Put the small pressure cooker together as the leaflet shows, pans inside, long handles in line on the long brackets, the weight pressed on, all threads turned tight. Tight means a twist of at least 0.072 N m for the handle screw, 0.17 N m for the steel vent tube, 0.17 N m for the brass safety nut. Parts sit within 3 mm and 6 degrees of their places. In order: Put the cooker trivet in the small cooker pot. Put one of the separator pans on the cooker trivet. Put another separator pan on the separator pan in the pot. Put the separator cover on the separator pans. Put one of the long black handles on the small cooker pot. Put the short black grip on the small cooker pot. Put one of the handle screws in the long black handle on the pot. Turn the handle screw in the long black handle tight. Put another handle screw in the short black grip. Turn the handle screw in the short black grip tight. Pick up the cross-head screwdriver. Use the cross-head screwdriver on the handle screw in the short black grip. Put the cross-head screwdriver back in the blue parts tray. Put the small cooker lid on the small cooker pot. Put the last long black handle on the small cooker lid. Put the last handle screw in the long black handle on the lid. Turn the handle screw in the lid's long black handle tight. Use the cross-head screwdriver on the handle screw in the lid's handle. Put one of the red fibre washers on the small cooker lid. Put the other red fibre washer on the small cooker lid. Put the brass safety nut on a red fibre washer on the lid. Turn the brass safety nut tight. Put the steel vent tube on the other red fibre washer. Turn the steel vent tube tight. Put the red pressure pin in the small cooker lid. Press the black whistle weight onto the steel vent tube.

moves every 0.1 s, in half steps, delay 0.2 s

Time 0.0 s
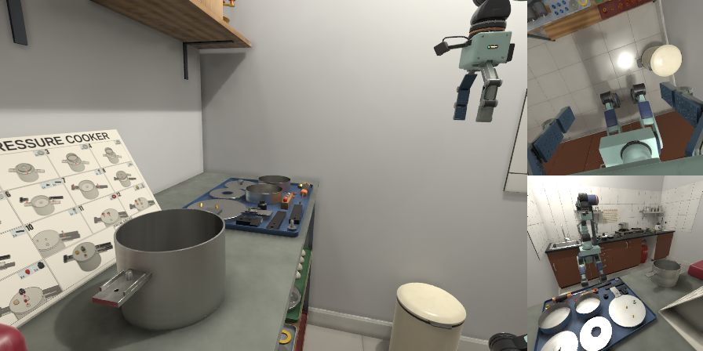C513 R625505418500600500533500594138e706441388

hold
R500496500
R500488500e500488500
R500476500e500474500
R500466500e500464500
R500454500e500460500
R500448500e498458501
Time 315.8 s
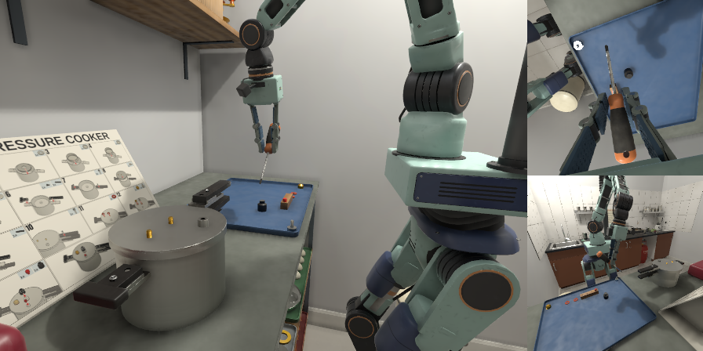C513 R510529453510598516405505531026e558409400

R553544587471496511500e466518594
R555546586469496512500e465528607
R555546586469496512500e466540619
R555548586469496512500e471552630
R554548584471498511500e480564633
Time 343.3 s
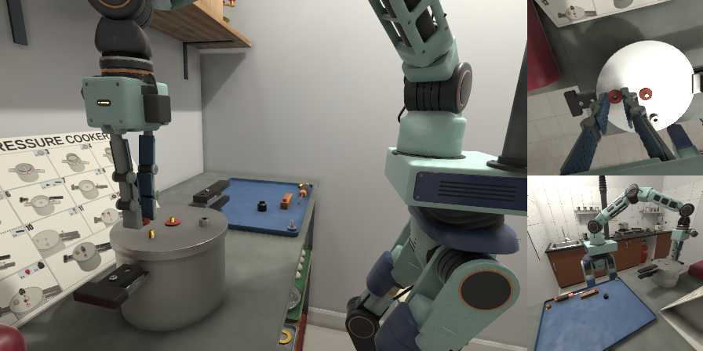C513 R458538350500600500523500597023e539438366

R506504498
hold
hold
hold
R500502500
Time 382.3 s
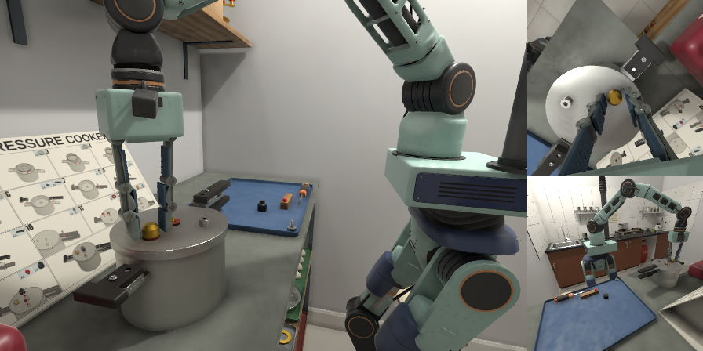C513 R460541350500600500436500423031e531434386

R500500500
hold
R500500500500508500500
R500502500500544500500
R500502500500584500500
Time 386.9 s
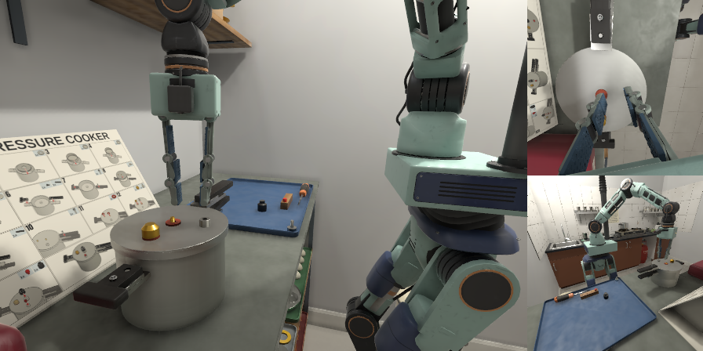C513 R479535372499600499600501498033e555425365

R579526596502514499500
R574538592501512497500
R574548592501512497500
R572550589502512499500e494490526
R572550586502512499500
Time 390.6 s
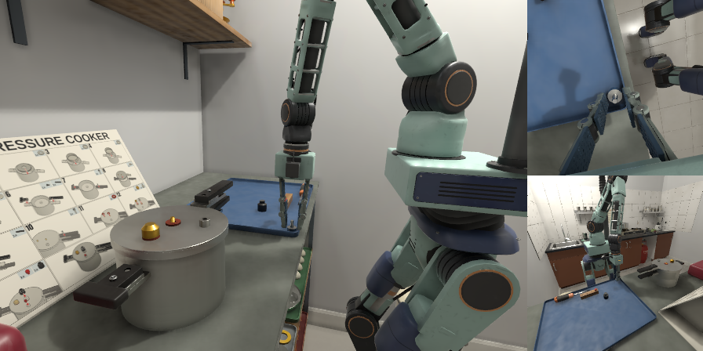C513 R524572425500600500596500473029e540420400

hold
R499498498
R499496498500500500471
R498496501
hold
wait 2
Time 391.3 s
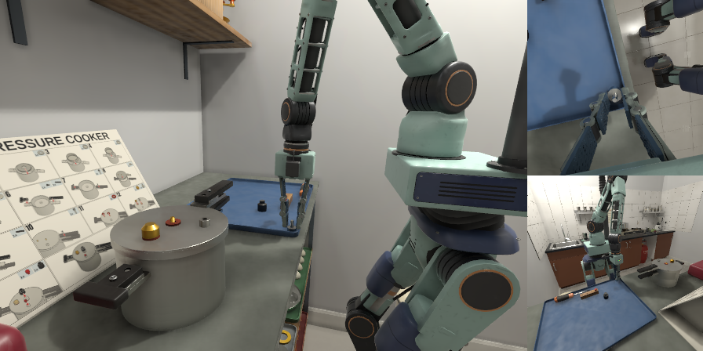C513 R524572425500600500596500473012e541420400

hold
hold
hold
R500488500
R498474497500494500500
R490460485500472500500
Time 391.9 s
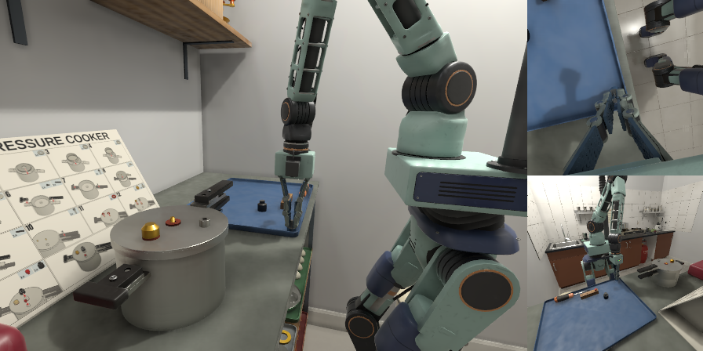C513 R523571426500600500596500473008e542419399

R480450475502446499500
R470454464502422499500
R465466456501406497500
R461472454499398498500
R461472454500398500500
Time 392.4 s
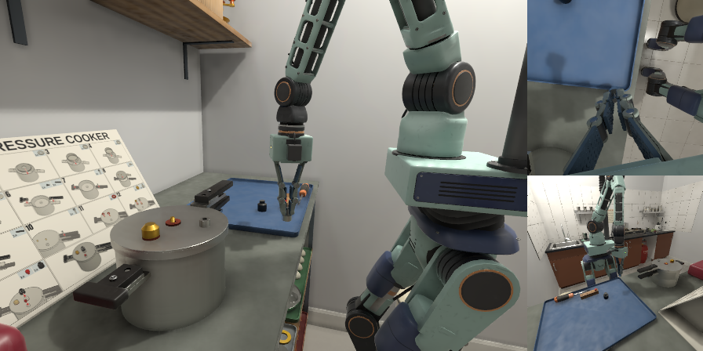C513 R517559418500600500596500529008e552413393

R462472456500400500500
R462472456499400498500
R462472456499402498500e508494504
R462472456498400501500e508496504
R464472455498400501500
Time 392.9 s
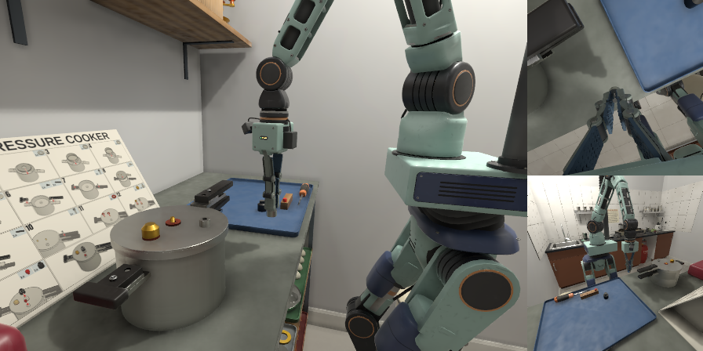C513 R506551405501600500520500598008e556411394

R464470455500400500500
R461470454500400500500
R461474454500400500500
R462474456499402498500
R463472457497402499500
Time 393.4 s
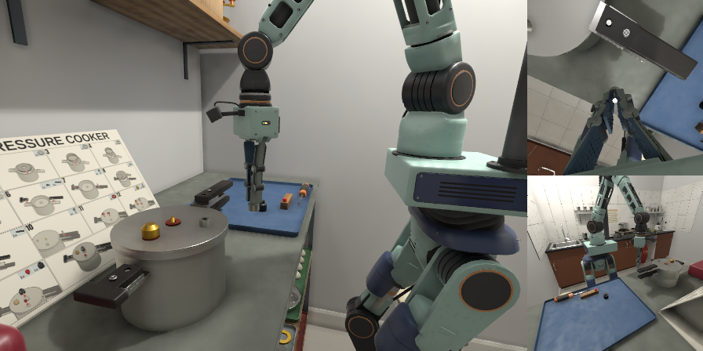C513 R496544394500600501438499578008e556410396

R462472456498400501500
R464474455498400501500e486506500
R463478453500398500500
R464482455500398500500
R462484456498400501500
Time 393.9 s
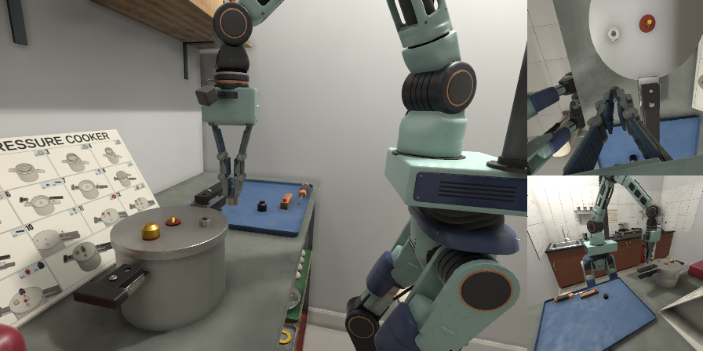C513 R485536380500600501401500484008e552412398

R462486456498402501500
R462488456498400501500
R463490457498402501500
R464490459498404501500
R468492461500412500500e472524498
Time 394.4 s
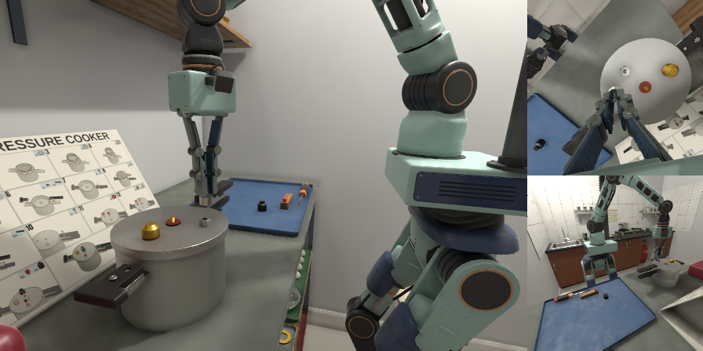C513 R475532369500600500447500415008e543418400

R476502473500436500500e478520493
R486512483498462501500e484516499
R494512492498482501500
hold
hold
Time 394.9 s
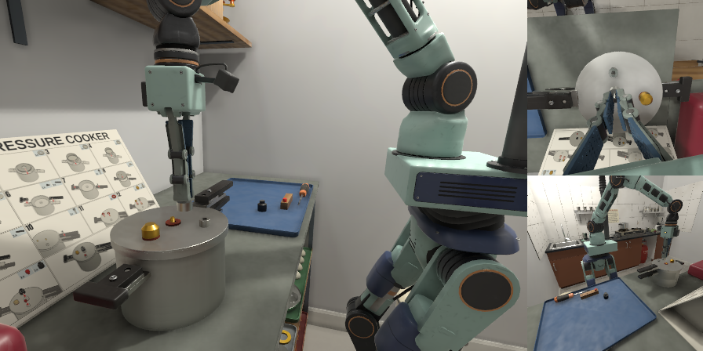C513 R469533363500600500497500400008e537423400

hold
hold
R491504501
R481508501
R477510502
R478508500
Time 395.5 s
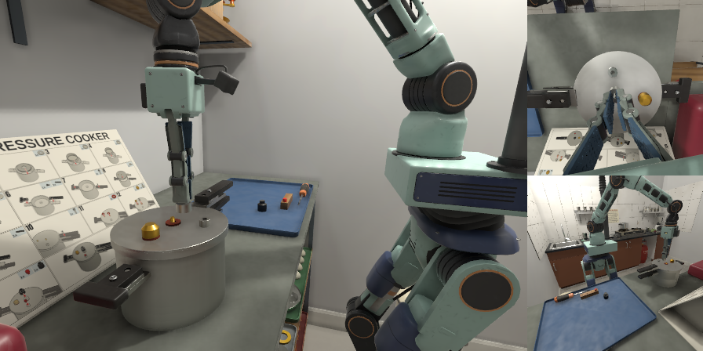C513 R468534363500600500497500400008e536424399

R486506500
R493504500
hold
hold
hold
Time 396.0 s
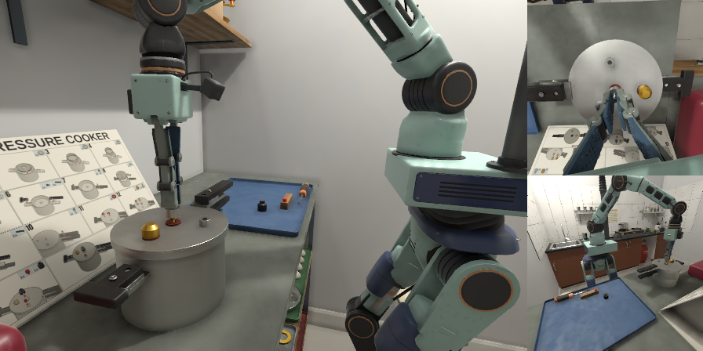C513 R464535363500600500497500400008e533427399

hold
R500504500
R499508498501500502500
R500510500
R502506499
hold
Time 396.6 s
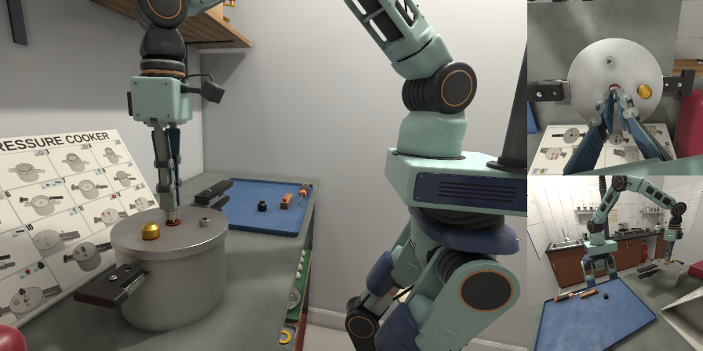C513 R464537363499600500497500400008e533427399

R500502500
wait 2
R500502500500548500500
R501504502499596498500
R501504502500612500500
R500504500500614500500
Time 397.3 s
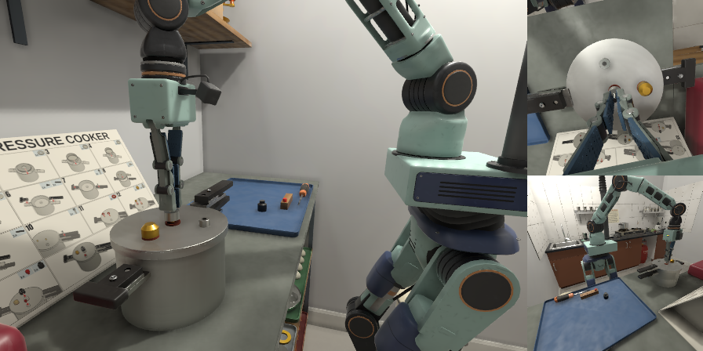C513 R464537363499600500453500412008e534427396

R502504499500616500500
R502504499502618499500e513500462
R502504499502616499500
R502504499500614500500
R502504499500616500500
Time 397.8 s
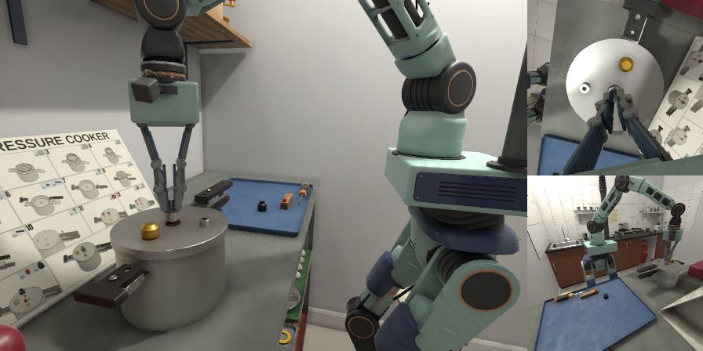C513 R464537363500600501400500491008e537426388

R502504499500614500500
R502504499500614500500e510506466
R500504500500616500500
R500504500500616500500
R500504500500614500500
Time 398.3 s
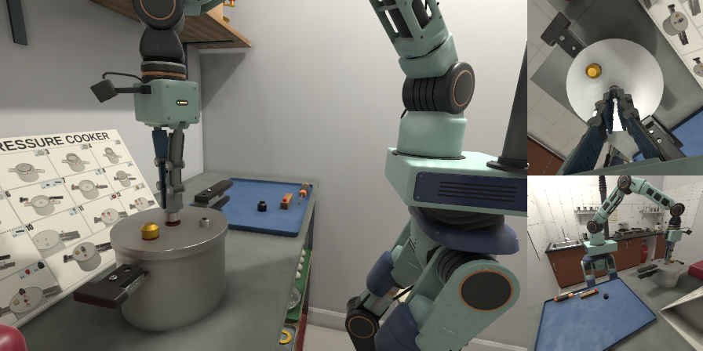C513 R464537363500600500446500584008e540427380

R500504500500614500500
R499504498500616500500e509512464
R499504498500616500500
R500504500500614500500
R500504500500616500500
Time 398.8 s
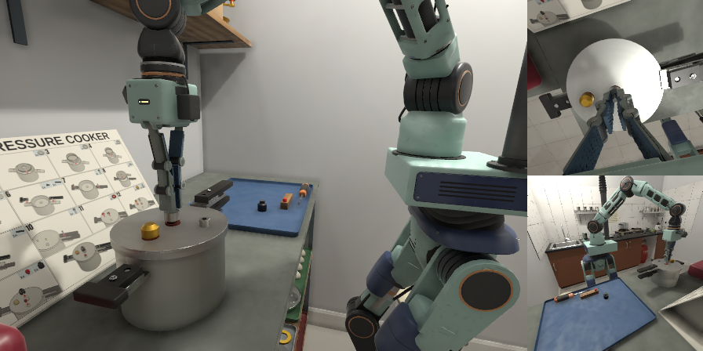C513 R464537363500600500559500581008e543430372

R500504500500616500500e511518463
R500504500500614500500
R498504501500616500500
R498504501500616500500
R498504501501616502500
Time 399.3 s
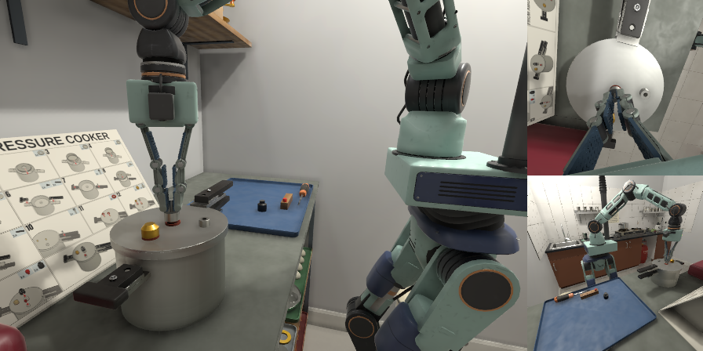C513 R464537363500600499599500485008e545433364

R500504500503614501500e509526464
R500504500502608499500
R500504500500568500500
hold
hold
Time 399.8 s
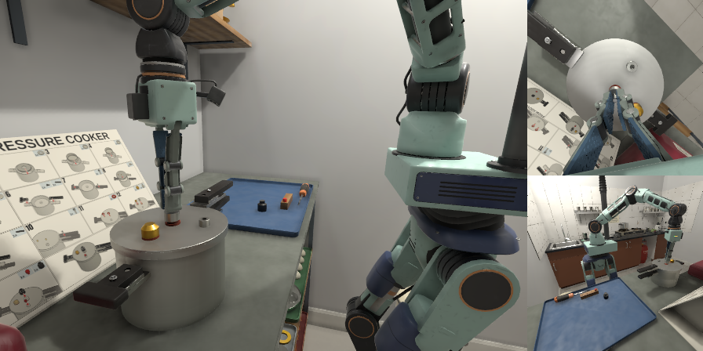C513 R464537363499600499555500416008e547438357

hold
R500504500500500500525
hold
hold
hold
hold
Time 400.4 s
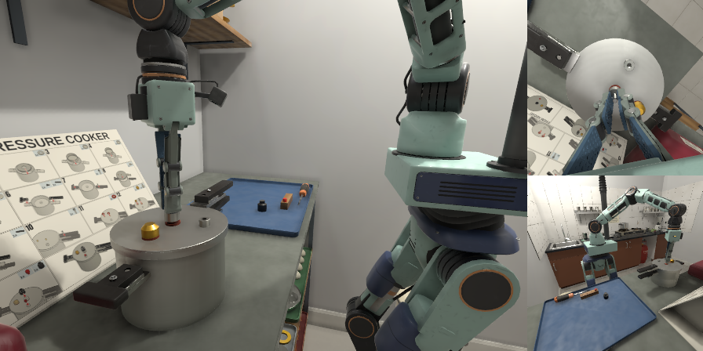C513 R464538363499600499555500416022e547439357

hold
R500500500500474500500
R500502500502428499500
R499502503502398499500e493486522
R498500501500386500500
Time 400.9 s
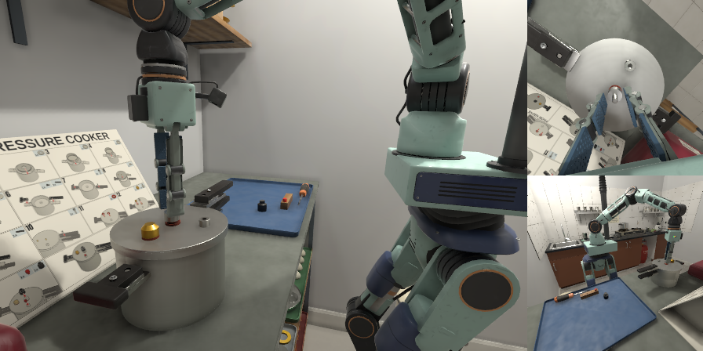C513 R464538363500600500567500426033e546437358

R500500500500384500500
R500500500500384500500
R500502500500388500500
R500502500500386500500e491488526
R500502500500386500500
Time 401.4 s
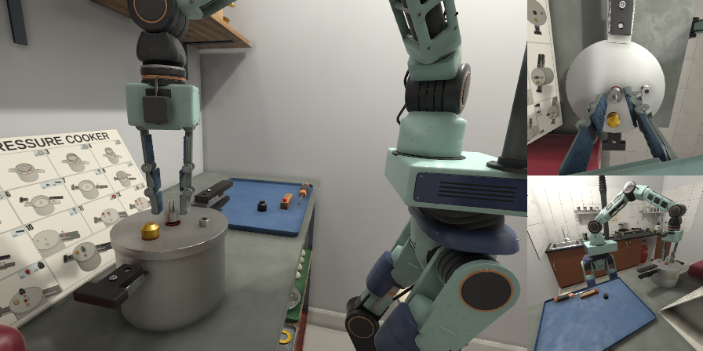C513 R464538363500600500597500524033e544432367

R500502500500388500500
R501502502502388499500
R500502500500386500500
R499502498500384500500
R501502502500384500500e488494525
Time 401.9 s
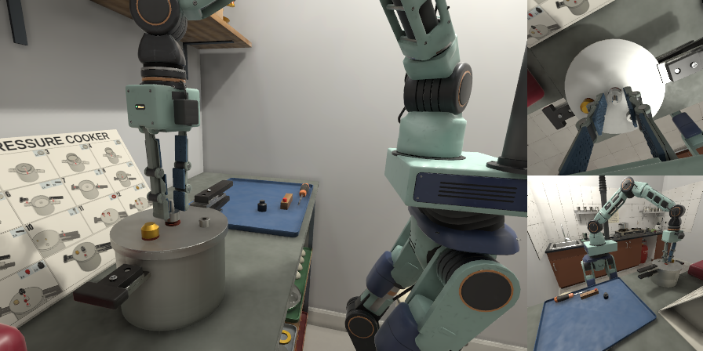C513 R464539363500600500524500597033e541429375

R500500500500386500500
R500502500500386500500
R500502500502384499500
R500502500502386499500
R500502500500388500500
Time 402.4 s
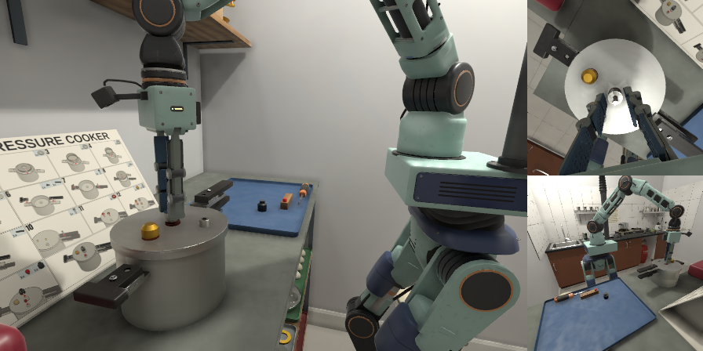C513 R464539363500600500425500566033e538428383

R500502500500384500500
R500502500500384500500e489500527
R500502500499388498500
R502502499499386498500
R501502502500388500500
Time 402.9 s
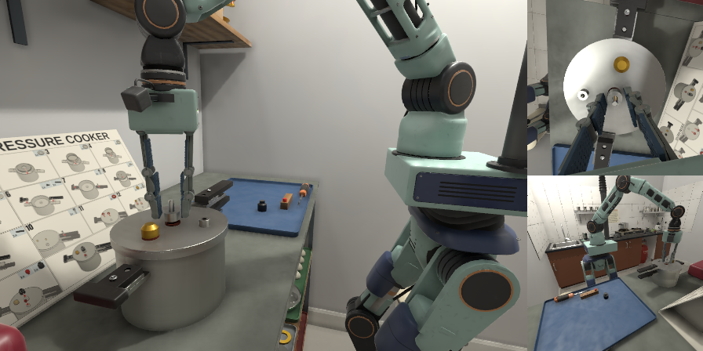C513 R464540363500600500407500463033e535428391

R500502500500384500500
R500502500500386500500e491504526
R500502500498412501467
R502500499498458501500
hold
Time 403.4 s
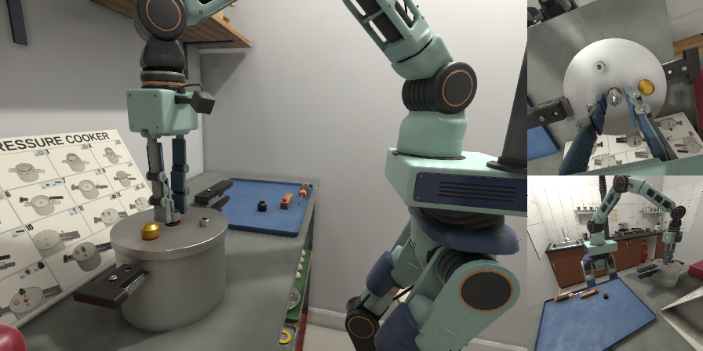C513 R464540363500600500487500401033e532429398

hold
hold
hold
R500500500500526500500
R500500500500572500500
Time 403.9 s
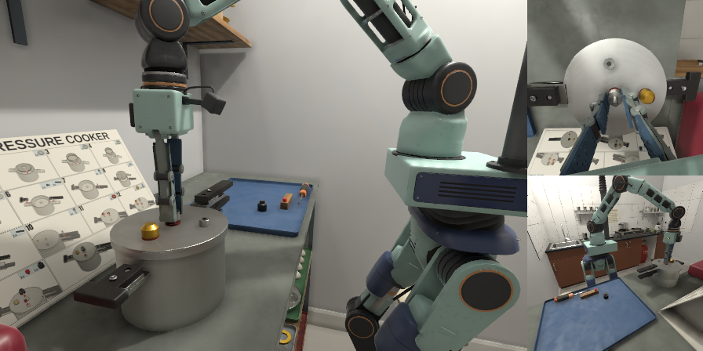C513 R464540363499600500494500400024e532428399

R500502500500604500500
R500502500499612498500
R500502500499614498500
R500502500500616500500e513498462
R500502500502616499500
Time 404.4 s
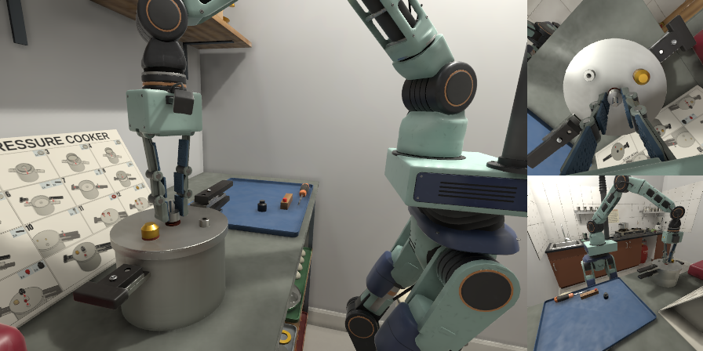C513 R464540363500600499414500449024e534428393

R500502500502614499500
R500502500500612500500
R500502500500614500500
R500502500502616499500
R500502500502612499500
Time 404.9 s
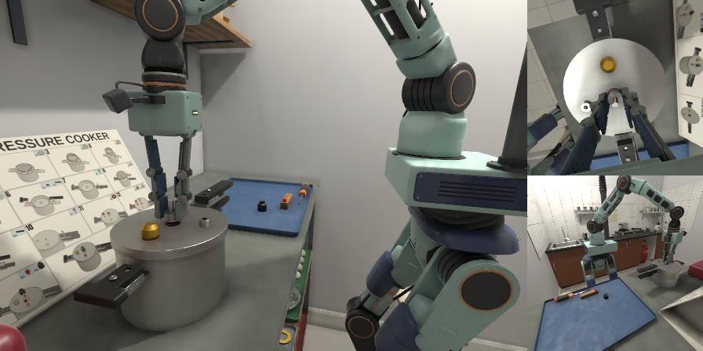C513 R464540363500600500416500554024e538428384

R500502500500612500500e512508465
R500502500500614500500
R500502500500614500500
R500502500500616500500
R500502500500614500500
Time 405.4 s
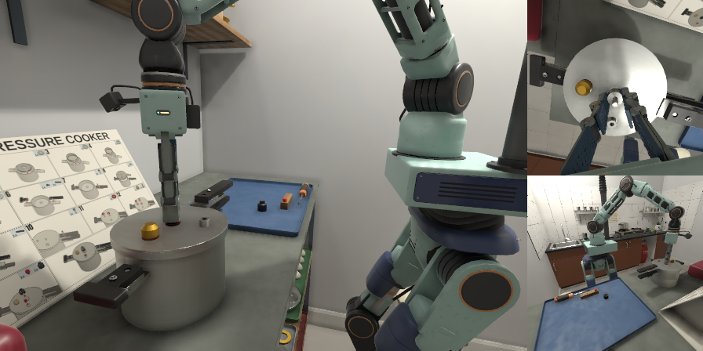C513 R464541363500600500498500600024e541430375

R500502500500612500500e512512465
R500502500500614500500
R500502500500614500500
R500502500500612500500
R500502500501614502500
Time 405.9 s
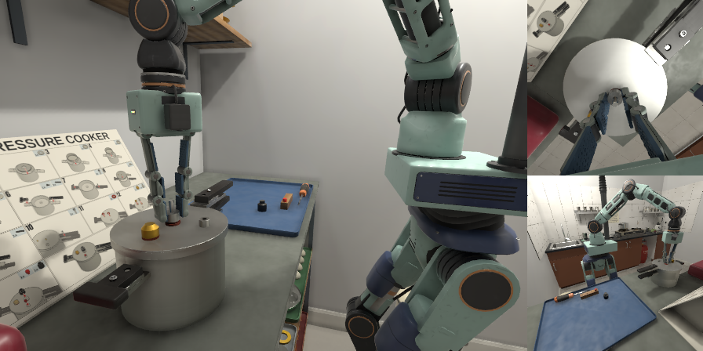C513 R464541363500600500588500548024e543433367

R500502500501614502500e512520465
R500502500500614500500
R500502500500614500500
R500502500501616502500
R500502500501588502500
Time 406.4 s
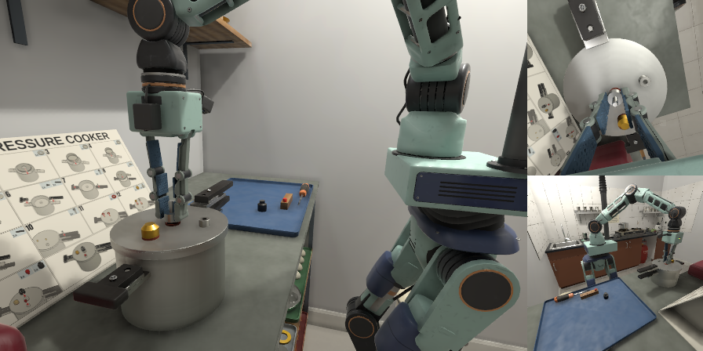C513 R464541363500600500583500445024e546438359

R500502500500542500500
hold
hold
R500502500500500500510
R500502500500500500509
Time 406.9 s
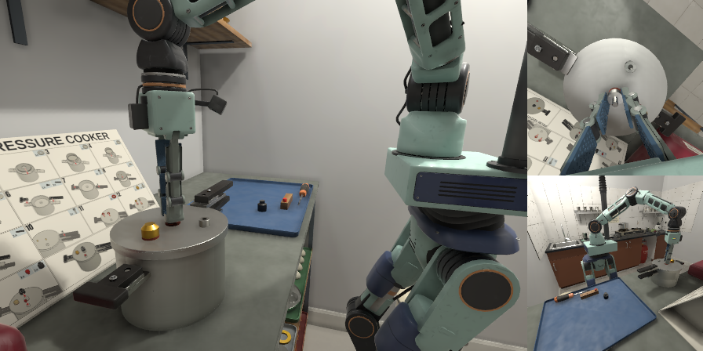C513 R464541363500600500555500416024e546440356

hold
hold
R500500500500492500500e502504496
R500500500500452500500
R500500500500408500500
